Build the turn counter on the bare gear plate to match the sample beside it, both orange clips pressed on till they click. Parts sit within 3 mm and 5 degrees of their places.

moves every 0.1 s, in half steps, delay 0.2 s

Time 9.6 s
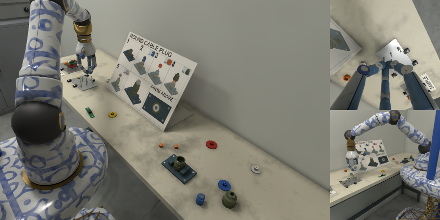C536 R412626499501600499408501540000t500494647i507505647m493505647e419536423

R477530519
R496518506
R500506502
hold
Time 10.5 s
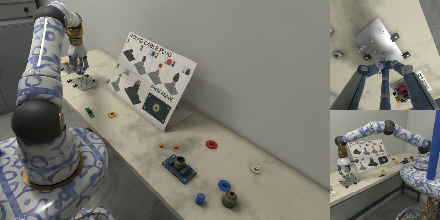C536 R400633508500600500407500536000t500494647i507505647m493505647e414550430

R540472460502502500500t500490500i507504500m493504500
R561470437500504500500t500489500i508505500m491505500e520416451
R580472420i506503501m493504501
R592476410498504500500t500497500
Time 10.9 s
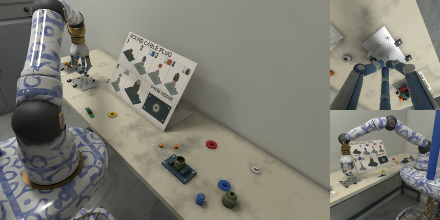C536 R406630503500600501407499537009t500487646i510507646m490507646e416543427

R598482404m499500500
R598484406498504498500
R598486406498504498500
R598488408498504500500t500501500
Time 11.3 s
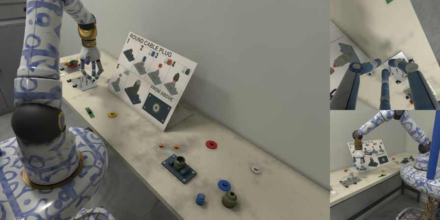C536 R425625484499600501408499539019t500482647i515509647m485509647e424525414

R600490408498504500500m501499500
R600492408e527468443
R600492410498502498500
R600492412498504498500
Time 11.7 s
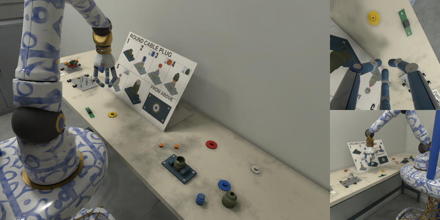C536 R446623465500600501409499542018t500483647i515509647m485509647e432515400

R604494415498504500500
R604496415498504500500
R606498417498504500500
R606498417498504498500
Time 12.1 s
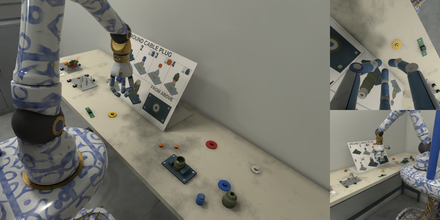C536 R467622447499600501410499544018t500483647i515509647m486508647e438510389

R608498419498504498500
R608498421
R610502423500504500500
R614502425500504500500
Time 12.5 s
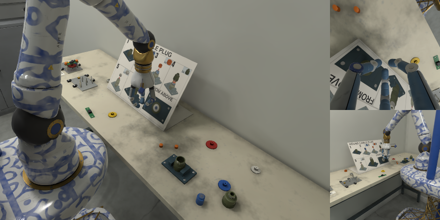C536 R489621430500600500411500546018t500483647i515509647m486508647e445508383

R613504427498504498500e548516508
R613504429498504498500e551520512
R613506433500504498500
R617506433500504498500
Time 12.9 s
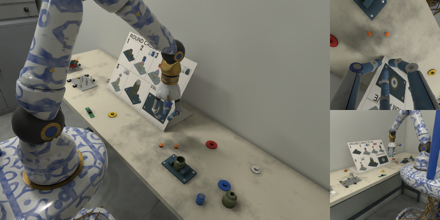C536 R513622414500600500413500549018t500483647i515509647m486508647e454510383

R617508437500504498500
R619510439500504498500
R623512444500506498500
R623512446
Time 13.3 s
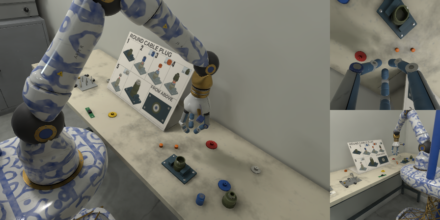C536 R537623401500600500414499551018t500483647i515509647m486508647e468517384

R625516448500504498500e586572492
R624518452500506498500e587584488
R624522456500506498500e589598480
R622526458500506498500
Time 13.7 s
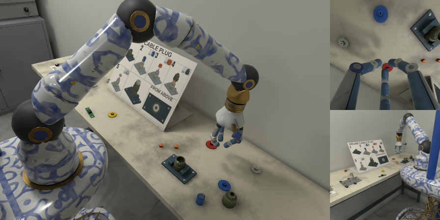C536 R563626389499600500416499554018t500483647i515509647m486508647e486529382

R604530467
R587532476500504496500
R565530483500504496500
R543530490502504498500
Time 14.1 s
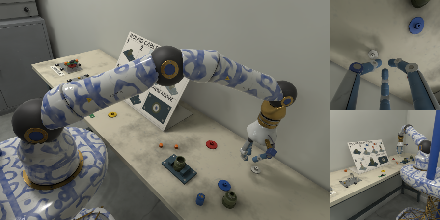C536 R588632380499600500418500557018t500483647i515509647m486508647e508559374

R522524497
R510512500500502498500
hold
hold
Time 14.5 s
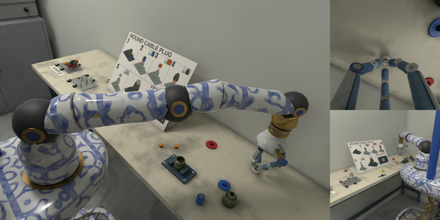C536 R594637379500600500419500558018t500483647i515509647m486508647e513575369

R500500502
hold
hold
R498504502
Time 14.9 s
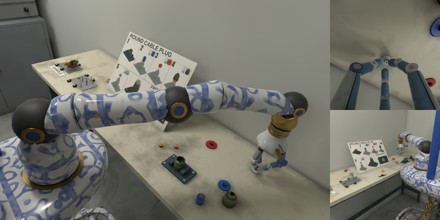C536 R594637379501600500419500558018t500483647i515509647m486508647e513576369

R494508502
R494512502
R496514502
R498516502
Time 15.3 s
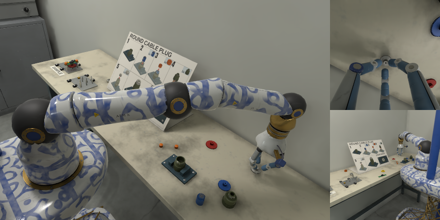C536 R593638379500600500419500559018t500483647i515509647m486508647e512573370

R500514502
R500510500
R500508500
hold
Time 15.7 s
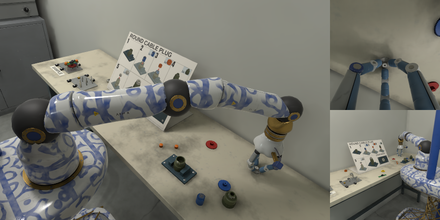C536 R593642379500600500419500558018t500483647i515509647m486508647e512572371

hold
hold
Rt500505500i496497500m504498500
hold
Rt500505500i501500500m504498500
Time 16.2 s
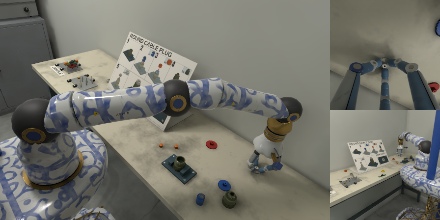C536 R593642379501600500419500558017t500483647i514509647m486508646e512572371

Rt500499500i502501500
Rt500503498i496498498m504497498
Ri494497498
R498496500
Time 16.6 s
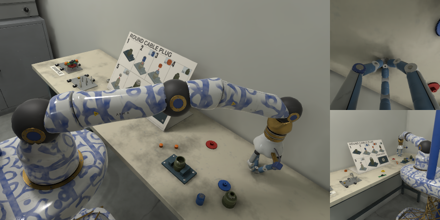C536 R593642379501600500419501558011t500486647i513507646m490506646e512572371

R494482500
R478468505500498500500
R451462514t500503499
R427460523500496500500
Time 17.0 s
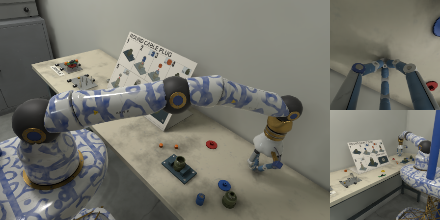C536 R592640379501600500419500558008t500487646i511506646m490506646e511570372

R400464531500496502500
R380468537500496502500e414380540
R370472544500496502500
R370476548498496502500
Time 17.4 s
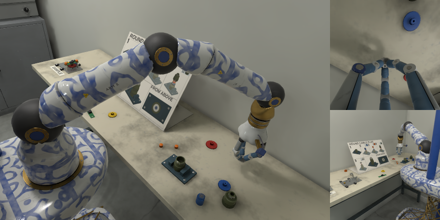C536 R575633385501600501417500556008t500487646i511506646m490506646e501546378

R372478550498496502500
R373480554500496502500
R375484558500496504500
R379486561500496504500
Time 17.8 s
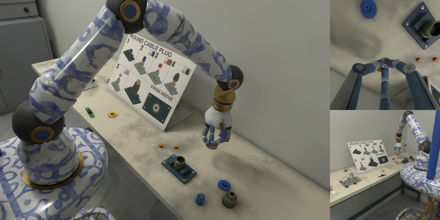C536 R549628394502600501416501554008t500487646i511506646m490506646e481525383

R381486565498496504500e422460506
R381486569498496502500e426466507
R383488573500496502500e432472501
R387490573500496502500e440480497
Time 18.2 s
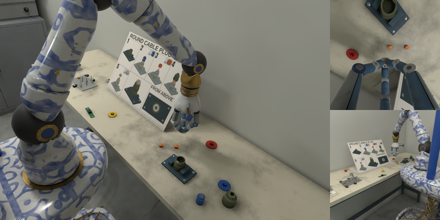C536 R524624407501600500414501552008t500487646i511506646m490506646e463515384

R388492577500496502500e446486500
R390492581500496502500
R392492583500496502500
R394494583500496502500
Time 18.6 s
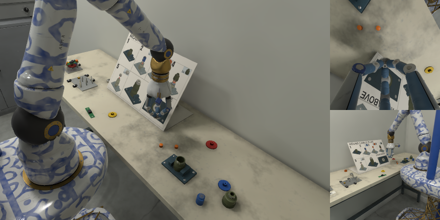C536 R500623423501600501413501549008t500487646i511506646m490506646e450510383

R396496585500496502500m504499498
R396496589
R398498591502496502500
R402498592502496500500
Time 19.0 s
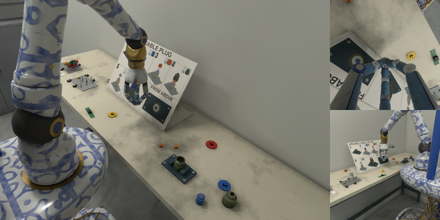C536 R477621440501600500412501547008t500487646i511506646m491506646e442509386

R402500592502496500500e468520549
R402502592500496502500e466524552
R402504594500496502500
R404506594502496500500
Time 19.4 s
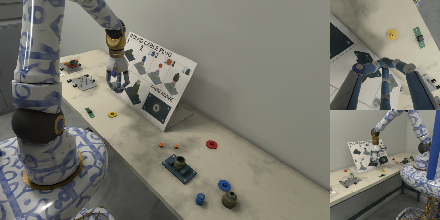C536 R456621460501600500410501544008t500488646i511506646m491506646e436512394

R404506594502496500500
R404508594502496500500
R404512594502496502500
R404516592502494502500
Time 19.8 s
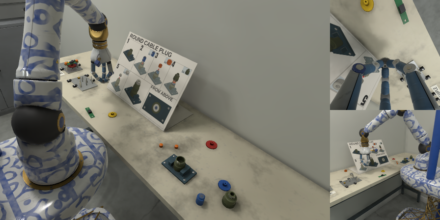C536 R435622479501600499409501542008t500488646i511506646m491506646e428519407

R402522592e453574564
R404526588502496500500
R410534580504494500500
R427542565
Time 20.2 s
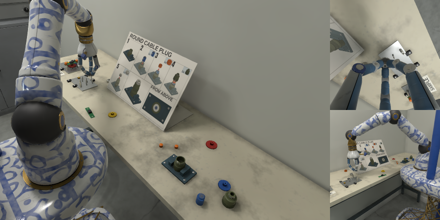C536 R411627500501600499408501538008t500488646i511506646m491506646e417538424

R456540540502496502500
R481532519
R498518508t500502499i495499498m503498498
R500506504502500500500
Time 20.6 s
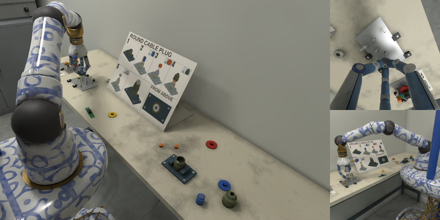C536 R400634509501600500407501536008t500488646i511506646m491506646e413551430

hold
hold
hold
hold
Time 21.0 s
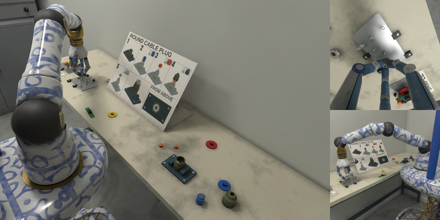C536 R400635510501600500407500536008t500488646i510507646m490506646e413553431

R502500500498504500500
R502504500496506500500
R502506500496506500500
R500506500
R500506500
